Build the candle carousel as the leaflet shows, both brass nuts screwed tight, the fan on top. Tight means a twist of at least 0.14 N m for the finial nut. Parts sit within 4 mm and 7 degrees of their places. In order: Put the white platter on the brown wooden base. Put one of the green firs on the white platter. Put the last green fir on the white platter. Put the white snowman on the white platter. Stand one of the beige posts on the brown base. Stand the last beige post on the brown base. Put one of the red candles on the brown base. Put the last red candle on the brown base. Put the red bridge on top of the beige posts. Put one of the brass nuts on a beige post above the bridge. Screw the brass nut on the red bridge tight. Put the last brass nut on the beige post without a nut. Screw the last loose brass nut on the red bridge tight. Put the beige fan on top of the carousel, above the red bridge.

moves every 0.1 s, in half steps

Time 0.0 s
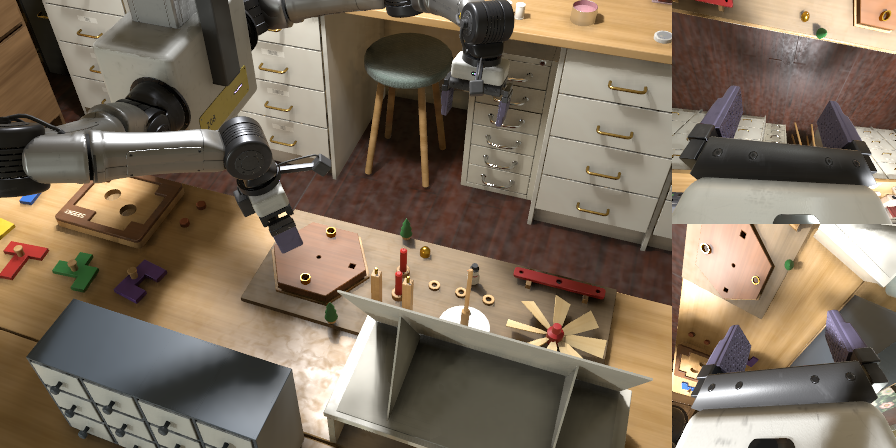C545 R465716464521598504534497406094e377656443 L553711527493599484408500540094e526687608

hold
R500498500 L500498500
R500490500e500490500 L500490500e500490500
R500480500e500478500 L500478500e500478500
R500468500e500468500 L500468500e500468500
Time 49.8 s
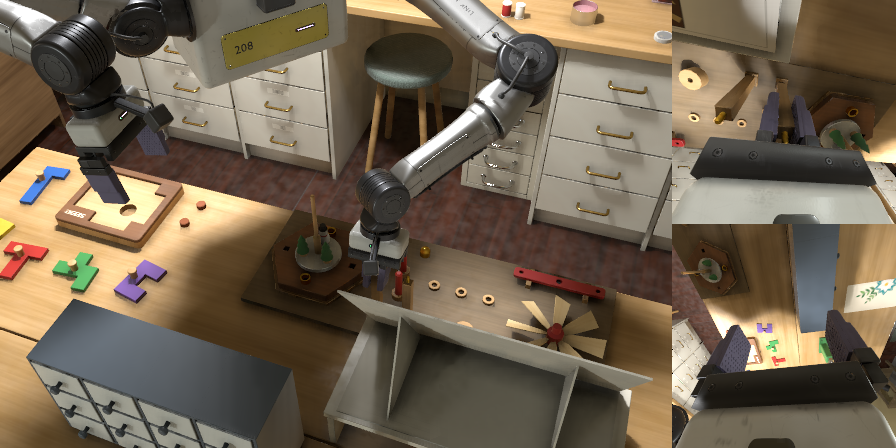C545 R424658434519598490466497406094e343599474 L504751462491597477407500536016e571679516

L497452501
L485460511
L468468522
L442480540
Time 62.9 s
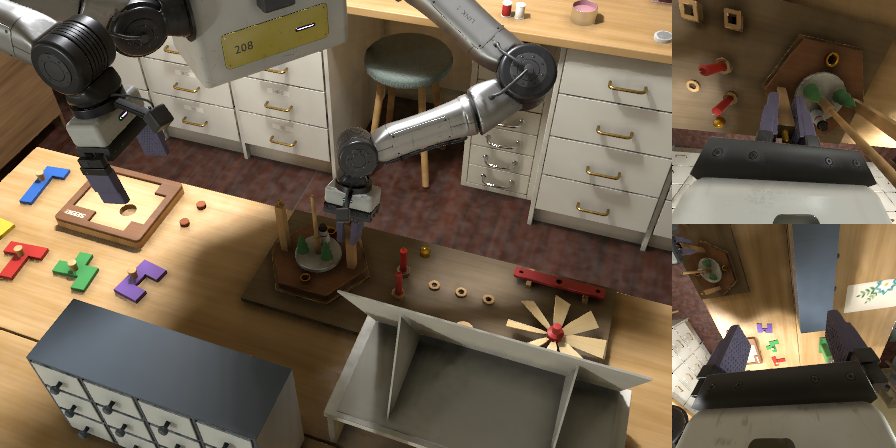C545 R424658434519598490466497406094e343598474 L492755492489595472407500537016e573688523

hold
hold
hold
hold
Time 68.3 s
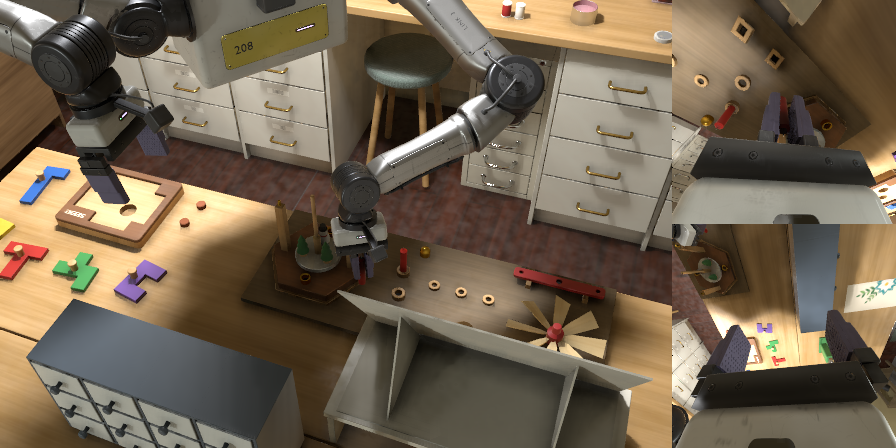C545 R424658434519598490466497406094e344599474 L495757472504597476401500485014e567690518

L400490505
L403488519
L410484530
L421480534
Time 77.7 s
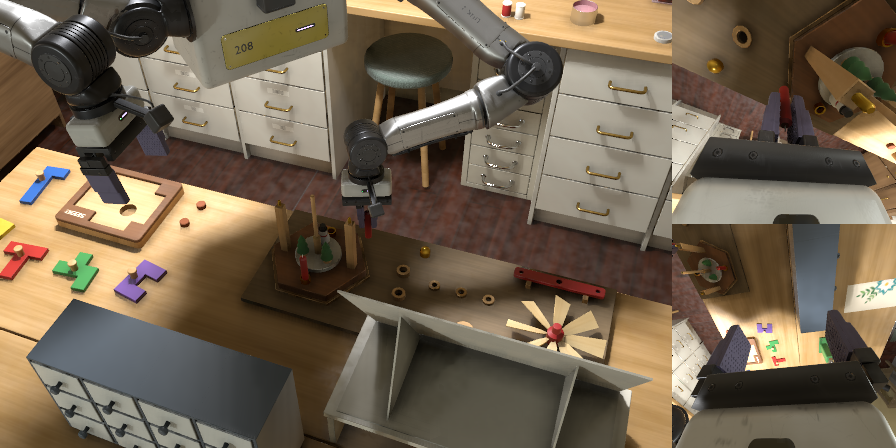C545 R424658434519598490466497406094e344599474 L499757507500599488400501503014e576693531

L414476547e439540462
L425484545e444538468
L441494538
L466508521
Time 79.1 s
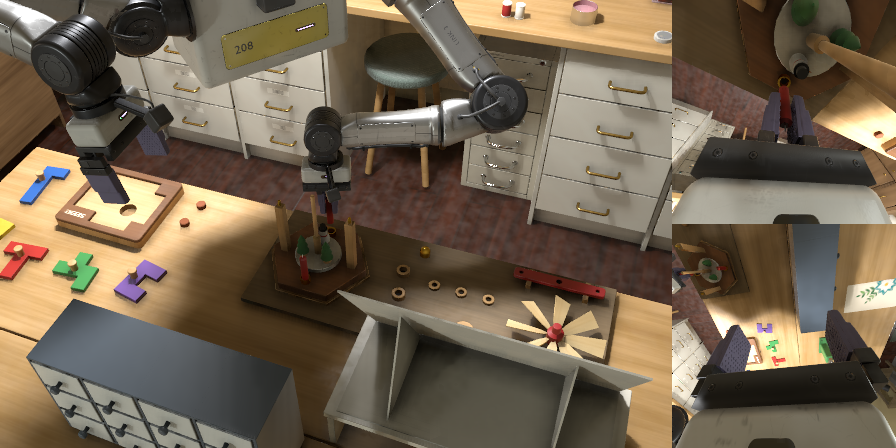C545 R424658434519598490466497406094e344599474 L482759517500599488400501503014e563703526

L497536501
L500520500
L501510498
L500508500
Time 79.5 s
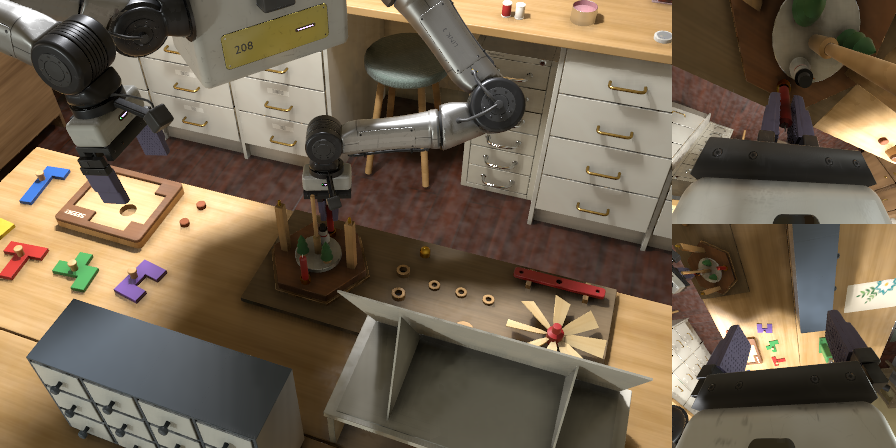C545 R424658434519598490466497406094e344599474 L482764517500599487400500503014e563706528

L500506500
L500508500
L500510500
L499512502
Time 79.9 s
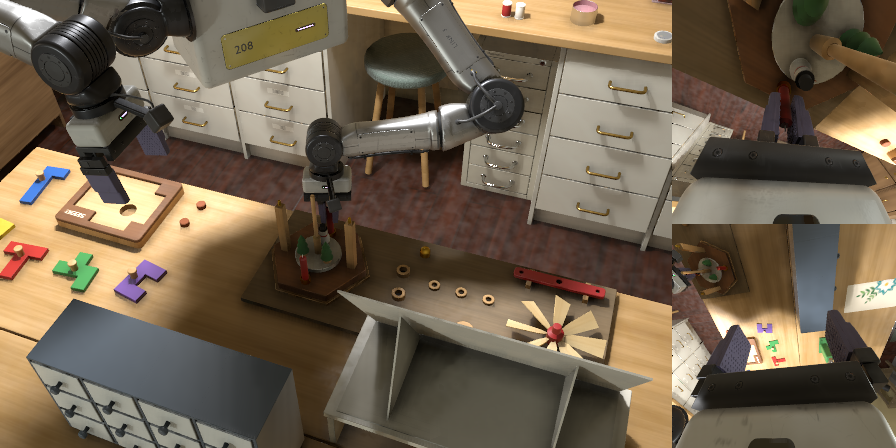C545 R424658434519598490466497406094e344599474 L482765517500599487400500503014e562706528

L500514500
L500512500
hold
L500502500
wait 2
L500502500500500500531
hold
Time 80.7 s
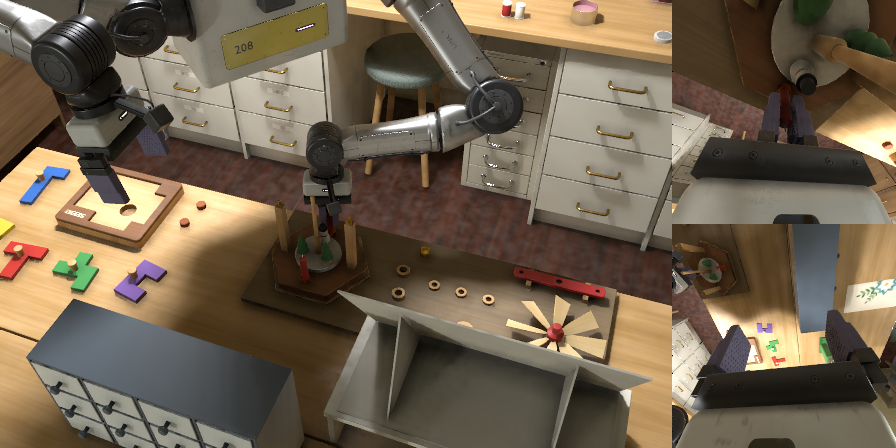C545 R424658434519598490466497406094e344599474 L482767517500599487400500503014e562707529

hold
hold
hold
hold
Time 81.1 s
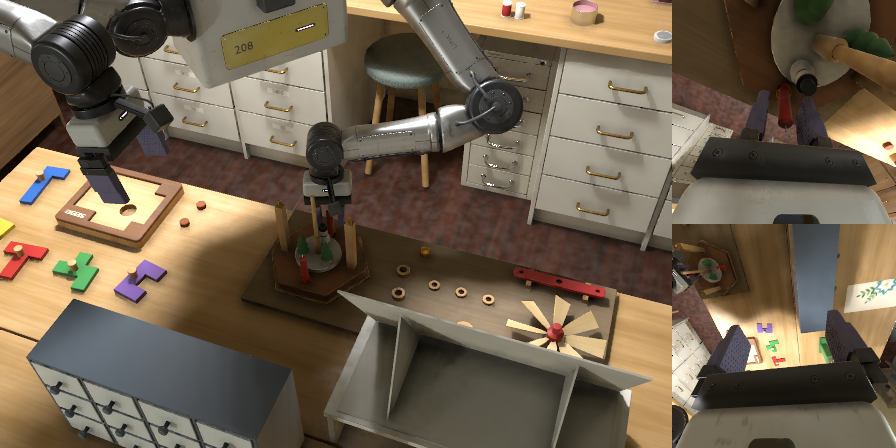C545 R424658434519598490466497406094e344599474 L482767517500599487400500503036e562707529

hold
hold
L499482502500498500500e502490490
L500450504
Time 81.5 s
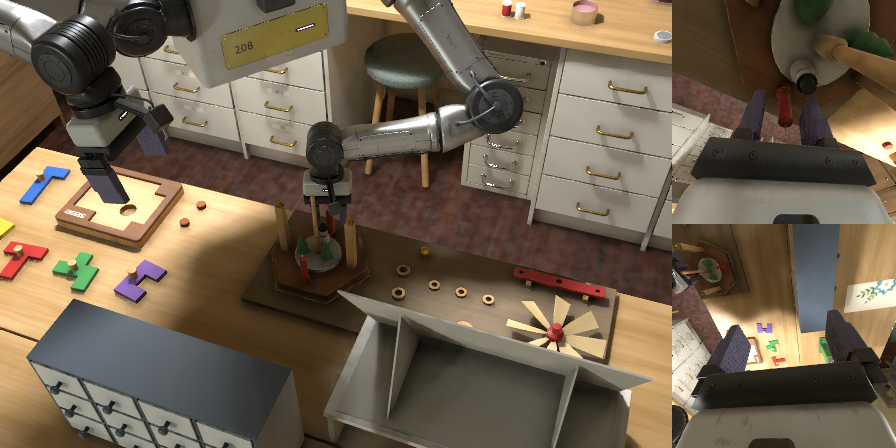C545 R424658434519598490466497406094e344599474 L482766517500599487400500502045e562707528

L511430500500490500500
L525428490503480499500
L548446480503472499500
L575470471501468498500e559462531
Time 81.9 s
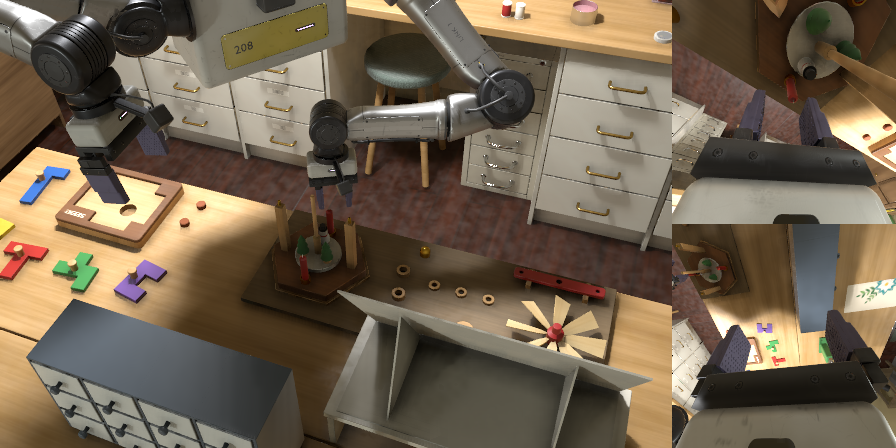C545 R424658434519598490466497406094e343599474 L487752515502599488401500490045e567701528

L593492469500468500500e570458548
L600504467500468500500e568460558
L600510467502470501500e560464561
L601512465501470498500e551466558
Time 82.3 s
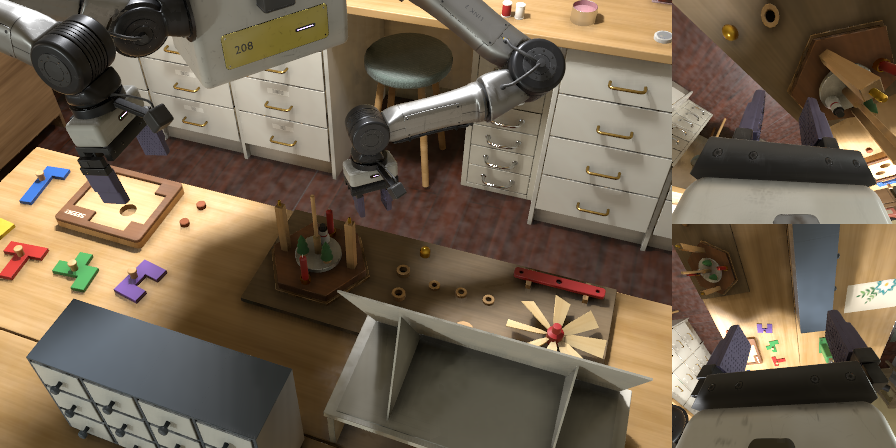C545 R424658434519598490466497406094e343599474 L507752508504599489406500467045e581693539

L600514467499470497500e543470555
L599514469498472499500e539468551
L601514470500472500500
L603514466501472498500
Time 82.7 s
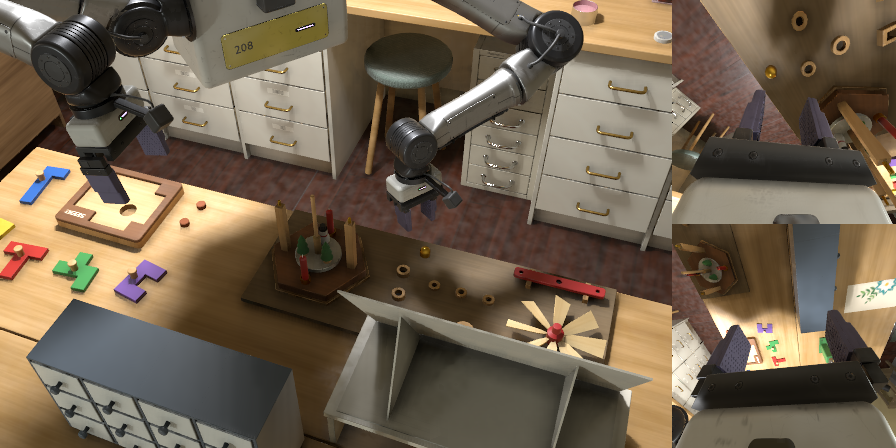C545 R424658434519598490466497406094e343599474 L528755502507599490415501448045e590686550

L600514467499472497500
L600514467498472499500
L602514468498470499500
L600514467499470497500
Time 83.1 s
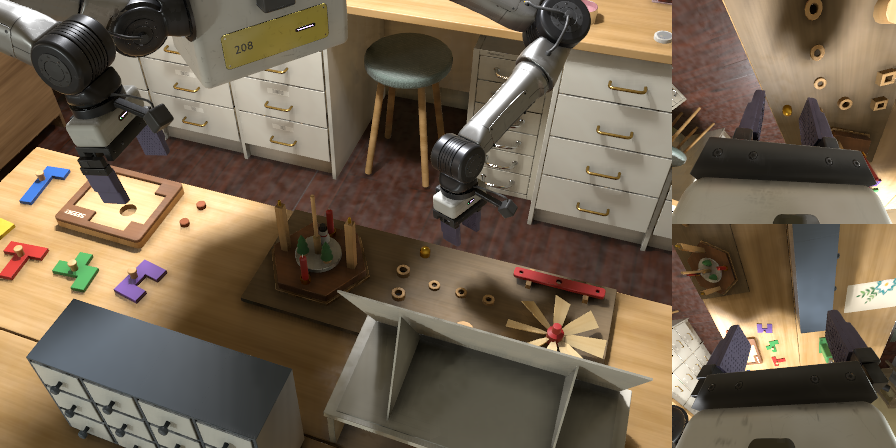C545 R424658434519598490466497406094e343599474 L547758495510599491426501433045e593683557

L599516469497472497500e507486509
L599516469496472499500
L602516468496470499500
L598518466497470497500
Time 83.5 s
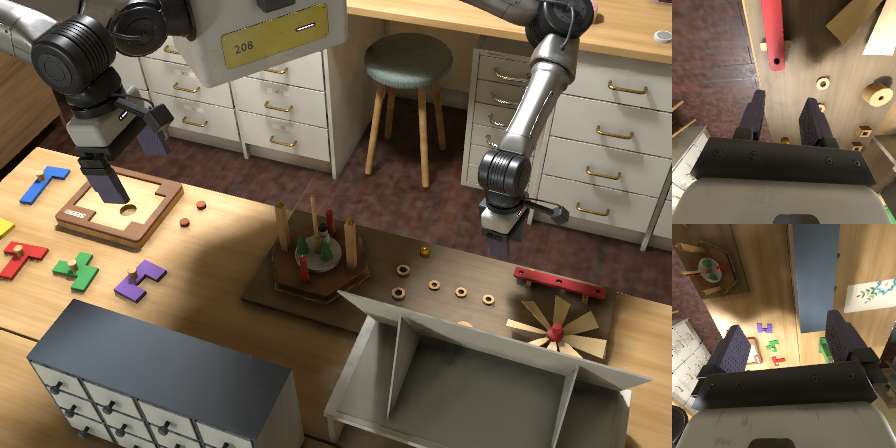C545 R424658434519598490466497406094e344598474 L571762488513599492444501417045e594681559

L593526469497470497500
L585534472497470497500
L560534482498476499500
L527528491498488499500
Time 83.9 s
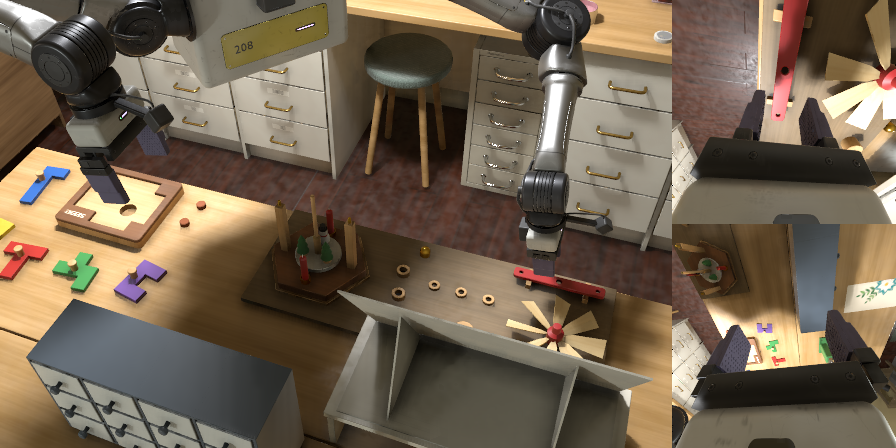C545 R424658434519598490466497406094e344598474 L588768482515599494462500407045e592684556

L505520498
L500514500
L500506500
hold
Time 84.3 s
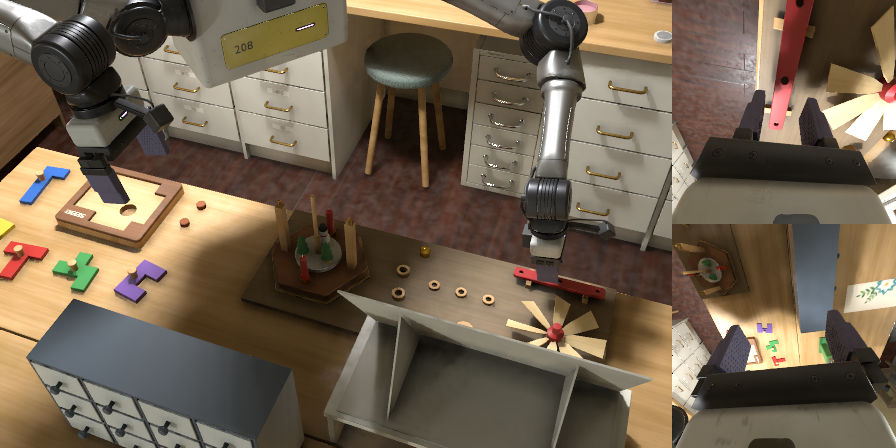C545 R424658434519598490466497406094e344598474 L589771482516599493463500407045e592685555

hold
hold
L500502500
hold
hold
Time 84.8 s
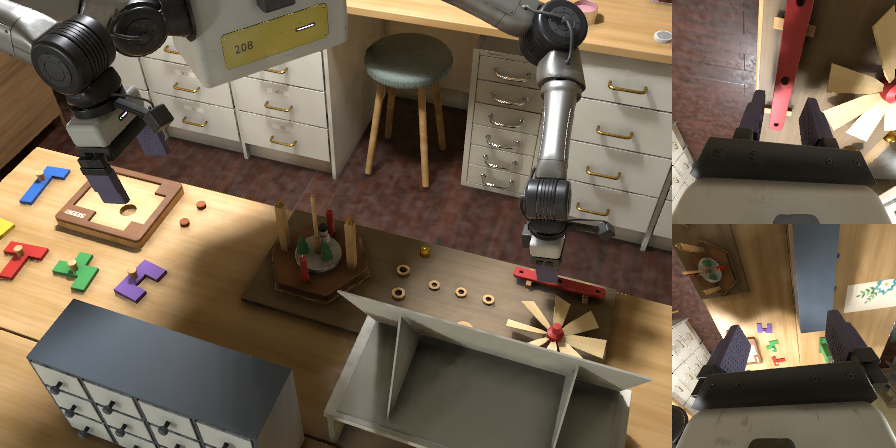C545 R424658434519598490466497406094e344598474 L589771482516599493463500407045e592686555

hold
L499522504
L498544506501502498500
L499544504
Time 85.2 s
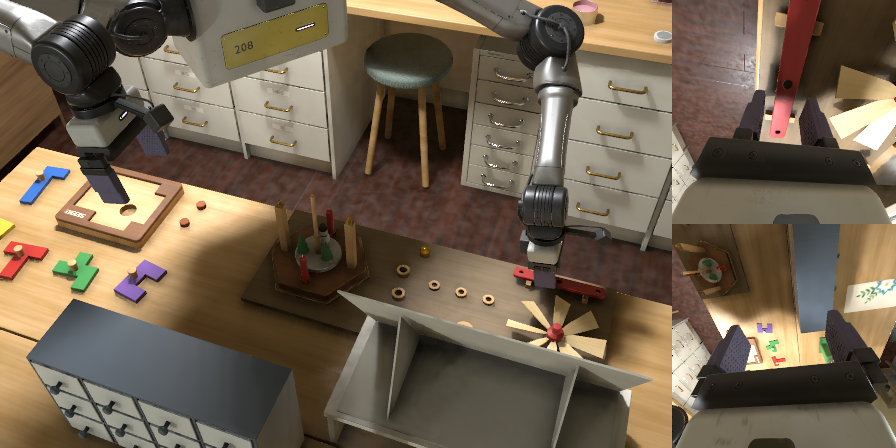C545 R424658434519598490466497406094e344598474 L589776482516598494463500407045e590688555

L503528499
L504512500
hold
hold
hold
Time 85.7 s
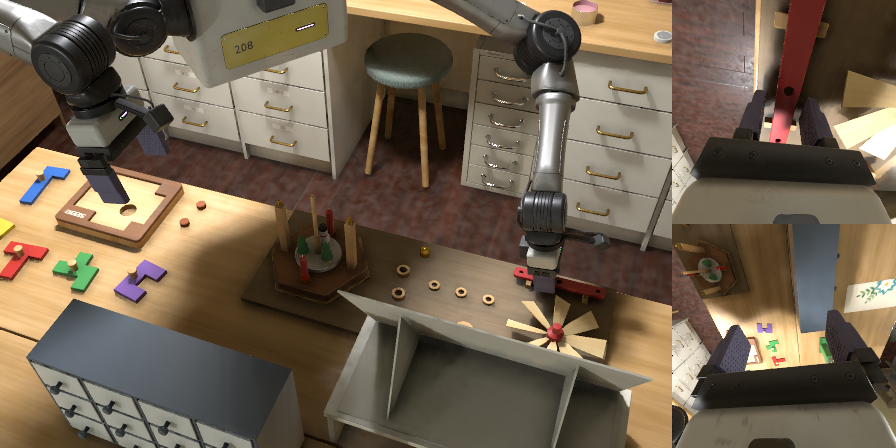C545 R424658434519598490466497406094e344598474 L589779482517598494462500407045e589690554

L500500500500500500475
hold
hold
hold
hold
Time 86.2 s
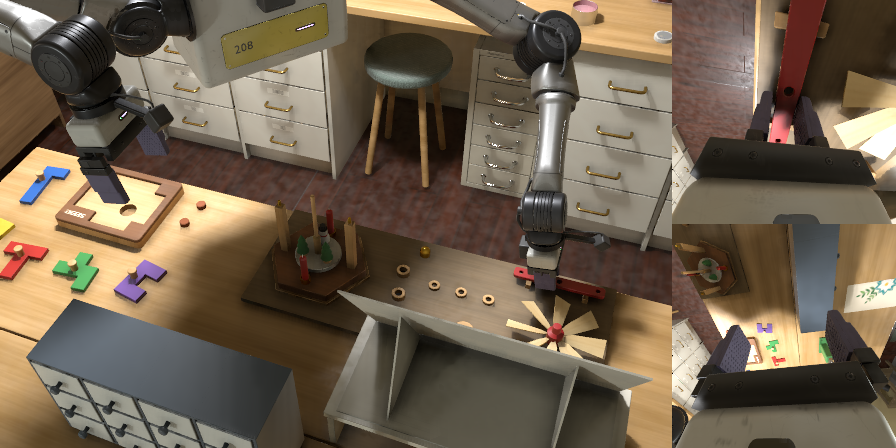C545 R424658434519598490466497406094e344598474 L589779482517598494462500407025e589690554

hold
hold
hold
L500486500500500500495
L498462499e515474506
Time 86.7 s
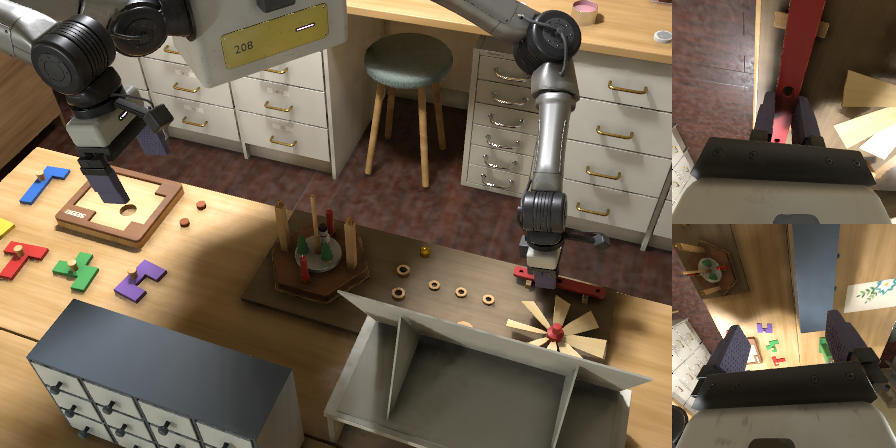C545 R424658434519598490466497406094e343598474 L589779482517598494462500407024e589689554

L480442503
L449438511
L420444519
L407450520
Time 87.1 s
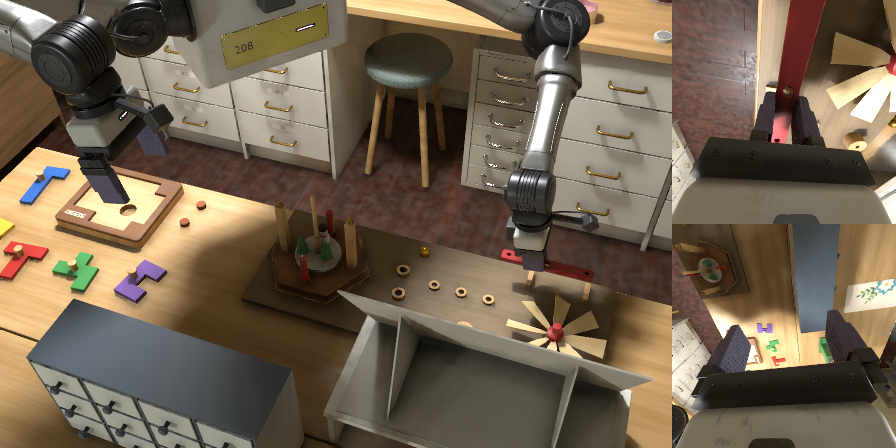C545 R424658434519598490466497406094e343599474 L580766484517598493462500407023e593684557

L400452520
L396456521
L395458523e496498483
L395458523501500503500
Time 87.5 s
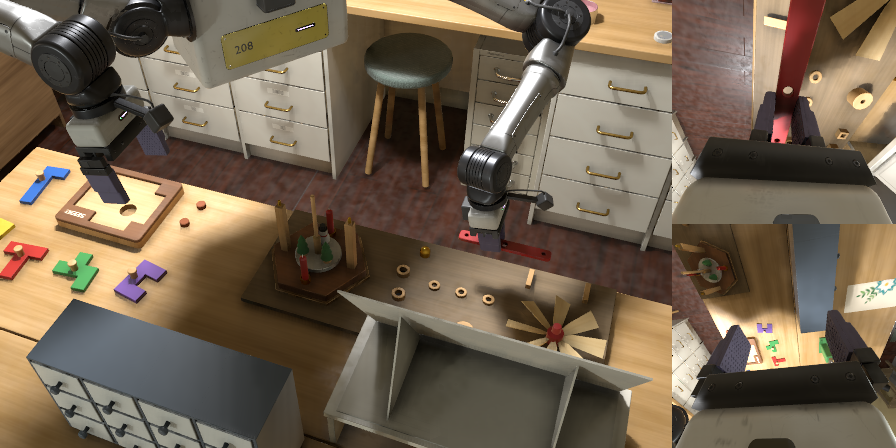C545 R424658434519598490466497406094e344599474 L558757489517598493463500407023e593683556

L398458521
L397460523
L395460523
L396460521e473516447
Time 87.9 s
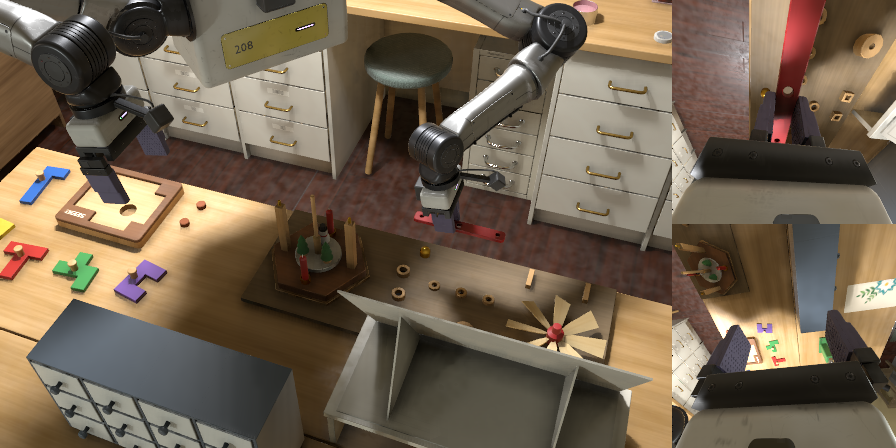C545 R424658434519598490466497406094e344598474 L537748494516598493462500407023e590685550

L396458521e467516440
L398458521e460520436
L397458523e453522433
L397460523500498500500e441524429
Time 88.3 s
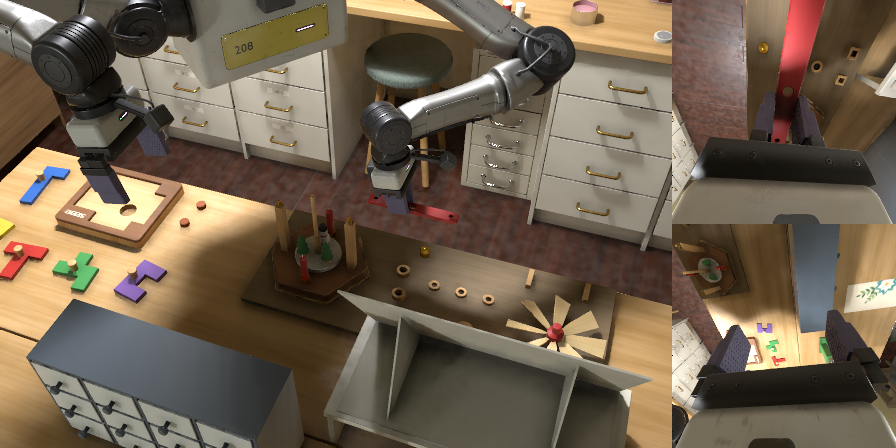C545 R424658434519598490466497406094e344599474 L515739499516598494462500407023e581689536

L395460523e432526425
L395460523e427510415
L396462521e420490406
L395466518e413476403
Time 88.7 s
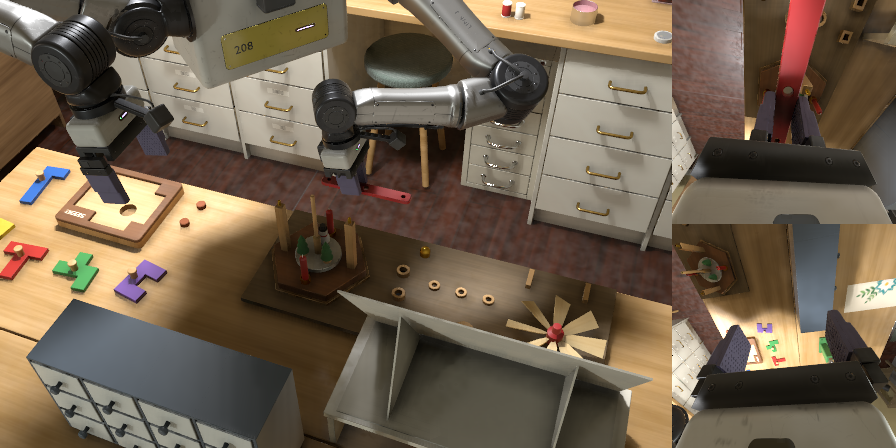C545 R424658434519598490466497406094e344599474 L493730503516598493463500407023e566691519

L397478519502500501500e406470409
L404490517e407474424
L429502514e428492454
L463514507
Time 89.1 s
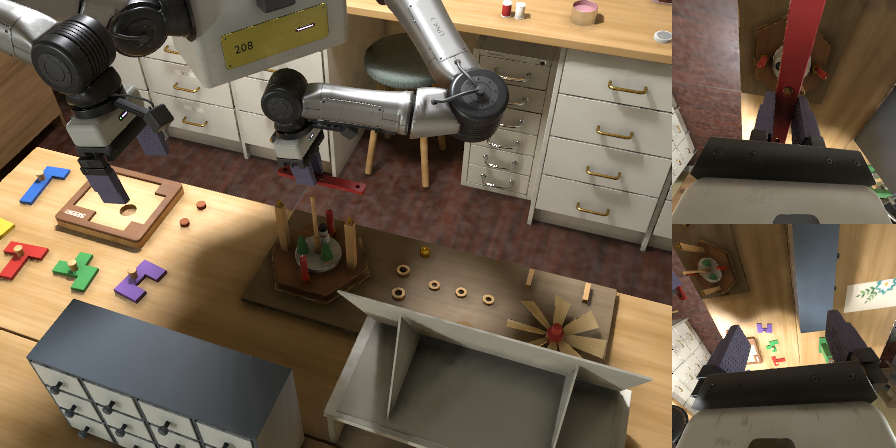C545 R424658434519598490466497406094e344598474 L473728507516598494463500407023e547687503

L490518503
L500512500
L501506498
hold
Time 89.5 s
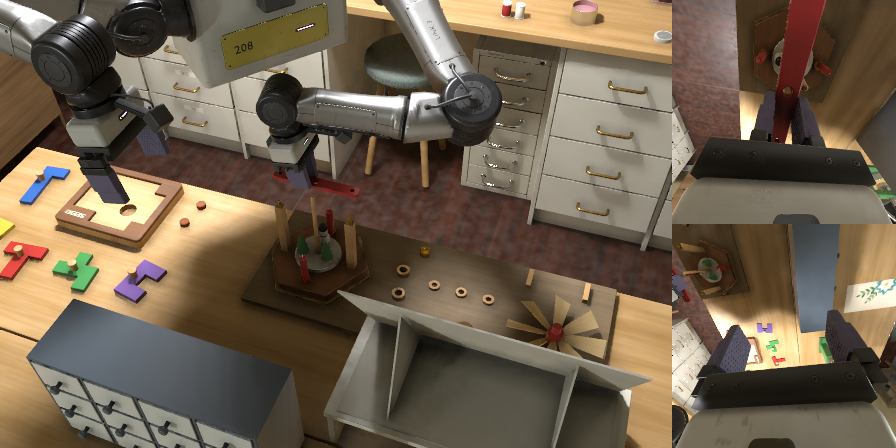C545 R424658434519598490466497406094e344599474 L472730507516599494463500407023e546689503

L500502500
hold
hold
hold
L495500485
